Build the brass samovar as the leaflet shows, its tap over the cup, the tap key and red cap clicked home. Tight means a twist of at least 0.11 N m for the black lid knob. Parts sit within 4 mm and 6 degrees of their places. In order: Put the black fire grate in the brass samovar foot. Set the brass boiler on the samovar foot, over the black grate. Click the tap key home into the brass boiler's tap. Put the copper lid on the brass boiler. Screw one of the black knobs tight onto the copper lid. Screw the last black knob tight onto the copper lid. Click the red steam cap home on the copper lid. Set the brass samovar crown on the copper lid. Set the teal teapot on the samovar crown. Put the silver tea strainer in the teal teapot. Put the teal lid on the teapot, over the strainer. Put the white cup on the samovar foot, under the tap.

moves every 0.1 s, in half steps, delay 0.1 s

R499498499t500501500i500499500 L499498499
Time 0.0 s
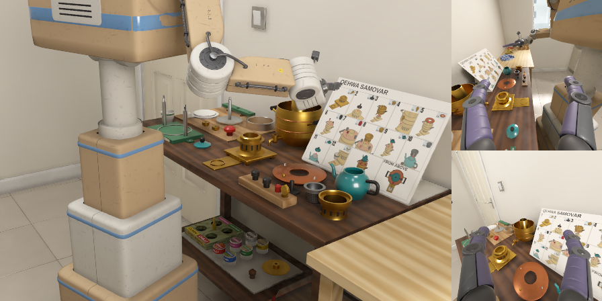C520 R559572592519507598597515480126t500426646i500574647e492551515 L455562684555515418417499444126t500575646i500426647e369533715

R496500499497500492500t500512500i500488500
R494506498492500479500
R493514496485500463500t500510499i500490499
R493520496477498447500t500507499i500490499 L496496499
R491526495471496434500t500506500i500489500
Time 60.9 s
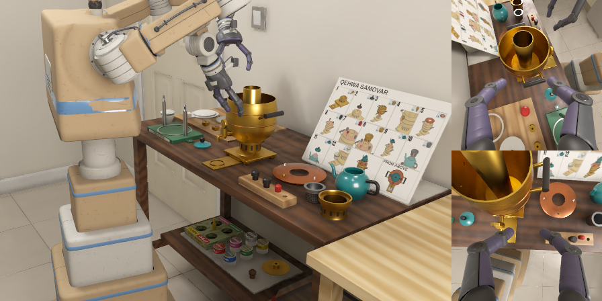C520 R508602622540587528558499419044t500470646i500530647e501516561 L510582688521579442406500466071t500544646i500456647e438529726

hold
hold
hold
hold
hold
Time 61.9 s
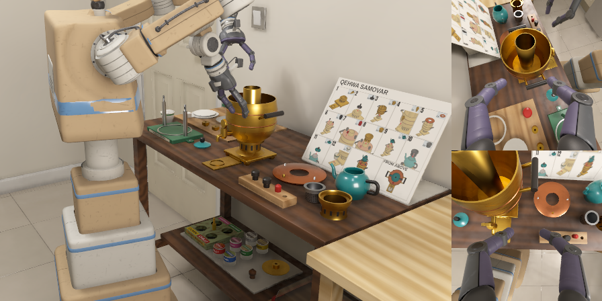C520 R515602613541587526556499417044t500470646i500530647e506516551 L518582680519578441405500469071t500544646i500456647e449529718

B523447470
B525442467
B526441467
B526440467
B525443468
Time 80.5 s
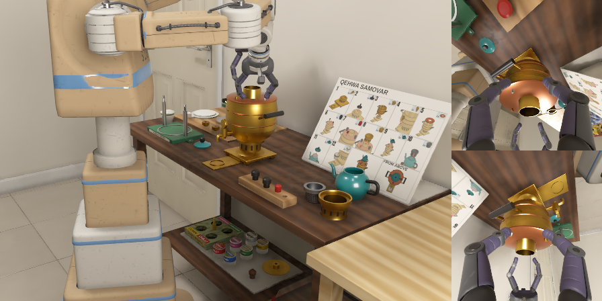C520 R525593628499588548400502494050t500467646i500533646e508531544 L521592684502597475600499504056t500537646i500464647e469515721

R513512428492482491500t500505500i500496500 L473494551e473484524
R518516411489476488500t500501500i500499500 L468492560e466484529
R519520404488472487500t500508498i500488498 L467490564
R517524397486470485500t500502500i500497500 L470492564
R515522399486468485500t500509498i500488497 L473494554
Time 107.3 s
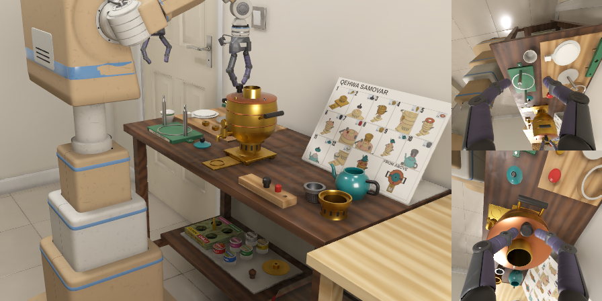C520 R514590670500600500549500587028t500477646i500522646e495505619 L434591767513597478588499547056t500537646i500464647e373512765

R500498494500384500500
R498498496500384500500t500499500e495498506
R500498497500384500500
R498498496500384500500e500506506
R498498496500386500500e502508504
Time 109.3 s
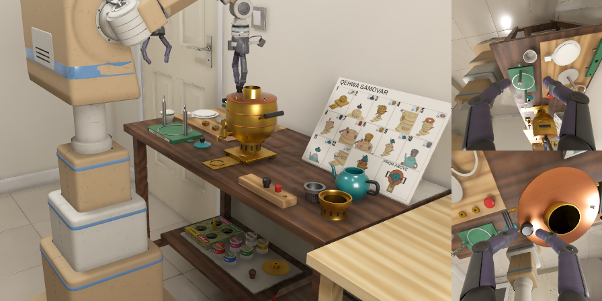C520 R514590670500600500548500412030t500476646i500523646e494503619 L434591767513597478588499547056t500537646i500464647e373512765

R498498496500386500500
R498498496500382500500
R498502496500386500500e492496506
R498508496501392501500
R498510496501430501500
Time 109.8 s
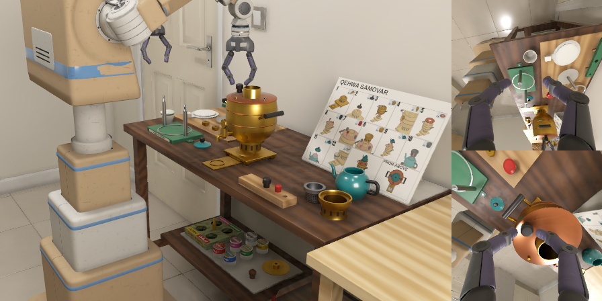C520 R513591670500600500600500496030t500476646i500523646e492500620 L433591767513597478588499547056t500537646i500464647e373512765

R500506497500474500500
R500502497
hold
hold
hold
hold
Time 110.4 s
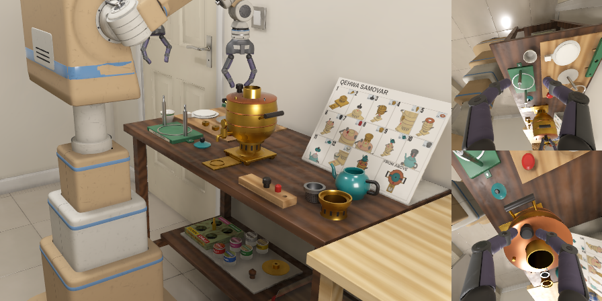C520 R514593670500600500599500516030t500476646i500523646e492500620 L434591767513597478588499547056t500537646i500464647e373512765

Rt500505500i500496500
hold
R498498496t500505500i500496500
Rt500505500i500496500
Rt500501500i500499500
Rt500504498i500493497
Rt500509496i500486495
Rt500512495i500482493
R498498496501524499500t500511496i500483494
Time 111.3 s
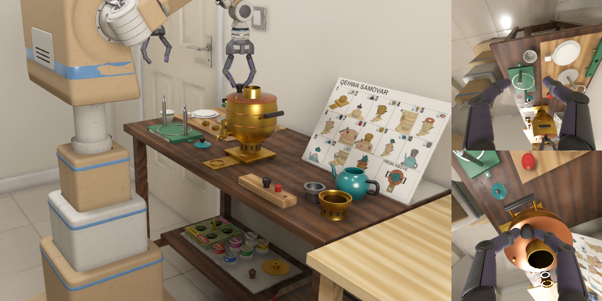C520 R514593670500600500599500516020t500482646i500518646e492500620 L434591767513597478588499547056t500537646i500464647e373512765

R498496496501568499500t500511496
R498496496501600501500
R500498497501614501500
R498498496500616500500
R498498496500616500500
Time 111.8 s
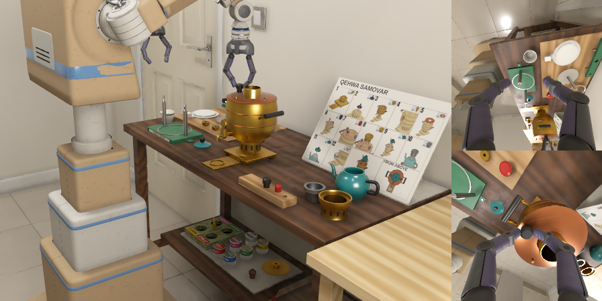C520 R514593670500600500585500448019t500482646i500518646e495504619 L434591767513597478588499547056t500537646i500464647e373512765

R498498496500616500500
R498498496500614500500
R498498496500614500500
R498498496500614500500e502514507
R498498496500612500500e496500504
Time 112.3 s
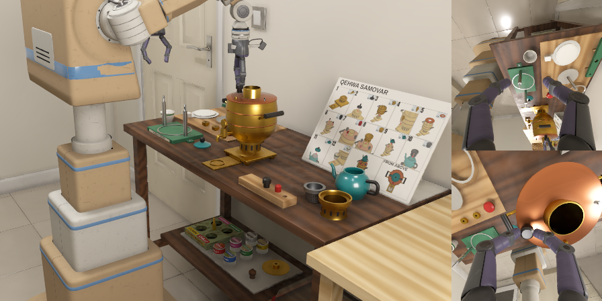C520 R514593670500600500509500400019t500482646i500518646e497509619 L434591767513597478588499547056t500537646i500464647e373512765

R498498496500614500500e495498506
R498498496500616500500
R498498496500616500500e499504501
R498498496500616500500e496500504
R498498496500616500500e496500504
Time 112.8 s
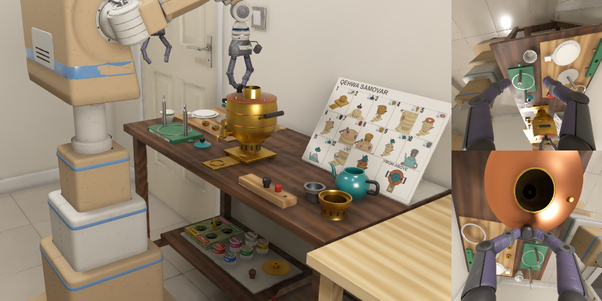C520 R514593670500600500414500449019t500482646i500518646e497509619 L434591767513597478588499547056t500537646i500464647e373512765

R497498497500616500500e496504507
R498498496500616500500e499506504
R498498496500614500500e499504504
R498498496500614500500e498504506
R498498496500616500500e496500504
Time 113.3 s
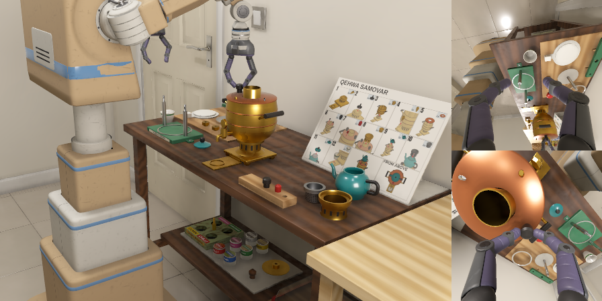C520 R514593670500600500407500538019t500482646i500518646e497509619 L434591767513597478588499547056t500537646i500464647e373512765

R498498496501614499500e497500503
R498498496501614499500e499504504
R498498496501616501500e499506507
R498498496501614501500e498502506
R498498496500614500500e498504506
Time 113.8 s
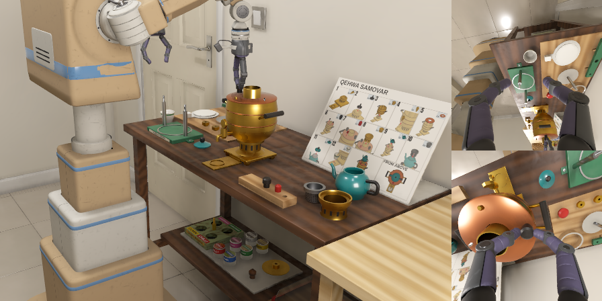C520 R514593670500600500495500600019t500482646i500518646e497509619 L434591767513597478588499547056t500537646i500464647e373512765

R498498496500614500500e498504506
R498498496500614500500
R498498496500600500500e502512504
R498498496500570500500e498504506
R498498496500548500500
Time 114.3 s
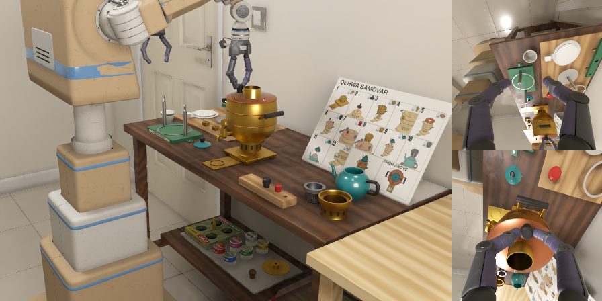C520 R514593670500600500578500563019t500482646i500518646e498510619 L434591767513597478588499547056t500537646i500464647e373512765

R498498496501540499500
R498498496501538499500
R498498496500538500500
R498498496501530501500
R498498496501516501500
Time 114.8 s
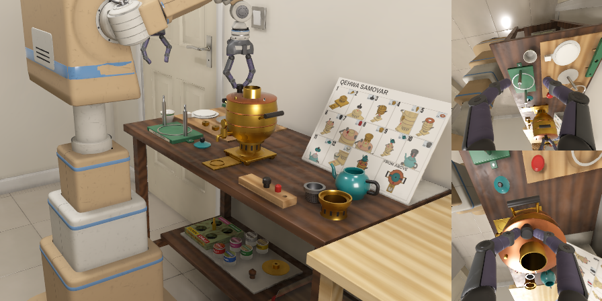C520 R514593670500600500594500534019t500482646i500518646e498511619 L434591767513597478588499547056t500537646i500464647e373512765

R498498496500504500500
hold
hold
R498496496t500506498i500491497
R498494496500492500500t500501500i500499500
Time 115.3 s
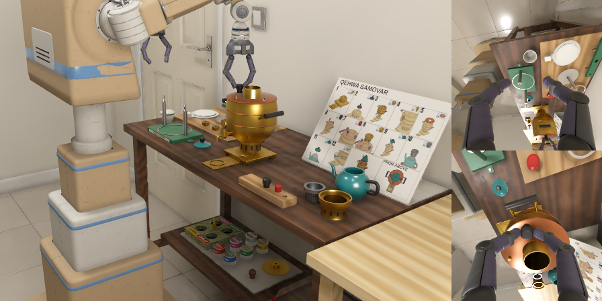C520 R514593670500600500596500527019t500482646i500518646e498511619 L434591767513597478588499547056t500537646i500464647e373512765

R498490496500456500500t500498500i500502500e490486505
R498486496500418500500t500496500i500504500e486476504
R498486496500396500500e485474505
R498490496500392500500t500497500e486480506
R498494496500392500500e488484505
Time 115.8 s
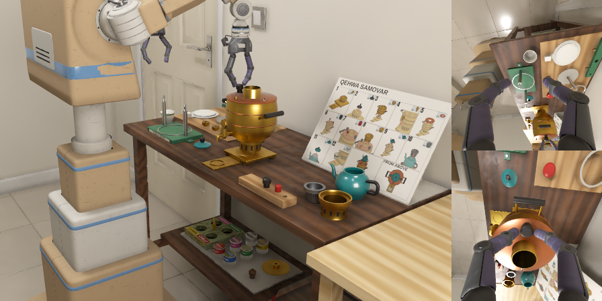C520 R514591670500600500572500569027t500478646i500522646e497507619 L434591767513597478588499547056t500537646i500464647e373512765

R498498496500390500500i500501500
R500498497500390500500t500499500
R498498496500392500500e495498506
R498496496500392500500e499504504
R498498496500390500500
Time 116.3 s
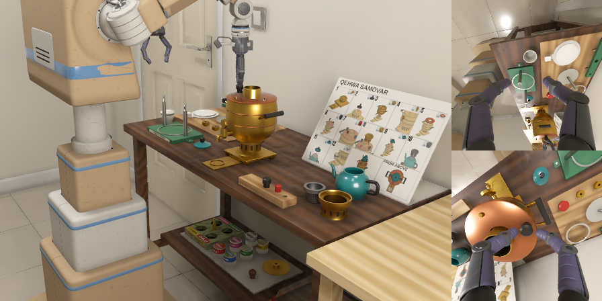C520 R514591670500600500483500599030t500476646i500523646e494503619 L434591767513597478588499547056t500537646i500464647e373512765

R500498497500392500500e500508506
R498498496500392500500
R500498494500390500500e500506506
R498498496500392500500e499506507
R498504496500392500500
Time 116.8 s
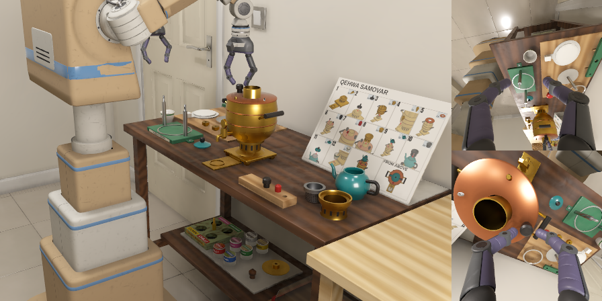C520 R514590670500600500405500531030t500476646i500523646e495503619 L434591767513597478588499547056t500537646i500464647e373512765

R500508497500398500500e499508507
R498508496500434500500
R498506496500474500500
R498504496
hold
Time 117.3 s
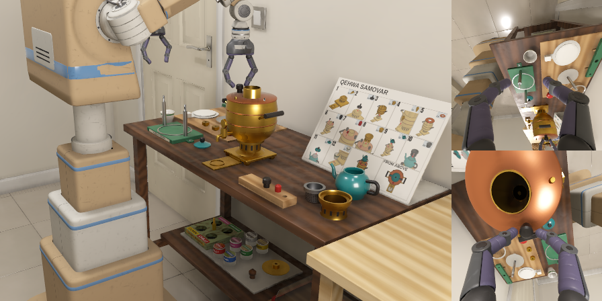C520 R514593670500600500404500473030t500476646i500523646e495504619 L434591767513597478588499547056t500537646i500464647e373512765

R498498496
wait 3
Rt500505500i500495500
hold
Rt500505500
Rt500499500i500495500
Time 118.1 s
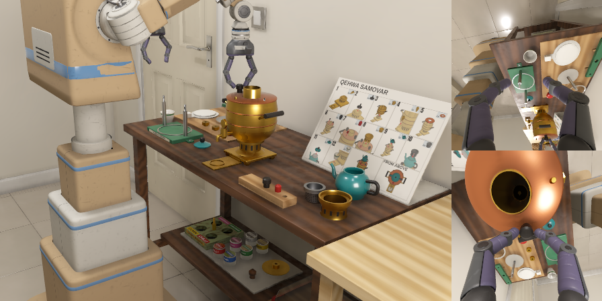C520 R514593670500600500404500474023t500480646i500519646e495504619 L434591767513597478588499547056t500537646i500464647e373512765

Rt500501500i500499500
Rt500505498i500494498
Rt500511496i500488495
Rt500513495i500483493
R498498496501510499500
R498498496501524499500
R498498496500534500500
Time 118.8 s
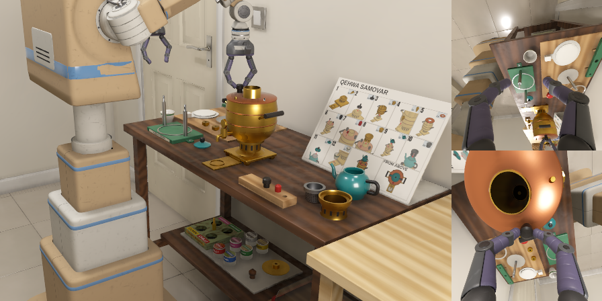C520 R514593670501600500402501481019t500481645i500517646e495504619 L434591767513597478588499547056t500537646i500464647e373512765

R500496497500538500500
R500496497500540500500
R498498496500540500500
R498498496500538500500
R498498496500538500500
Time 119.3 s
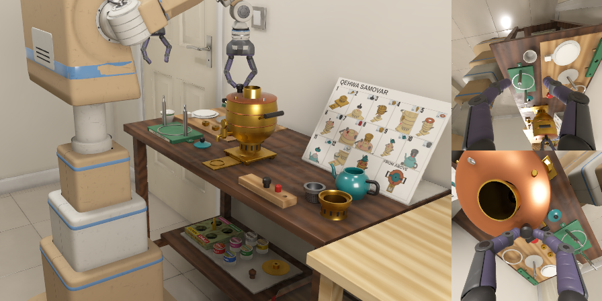C520 R514593670500600500401500515019t500481645i500517646e496507619 L434591767513597478588499547056t500537646i500464647e373512765

R498496496501540501500
R498496496501540501500
R498498496500534500500
R497498495500524500500
R498498496500496500500
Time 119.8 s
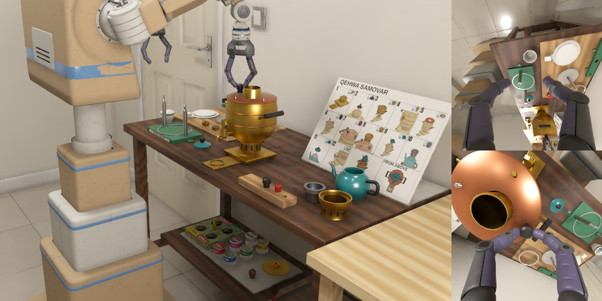C520 R514593670500600500410500544019t500481646i500517646e497508619 L434591767513597478588499547056t500537646i500464647e373512765

hold
hold
hold
hold
R500496494500512500500
R500496494500522500500t500515494i500479491
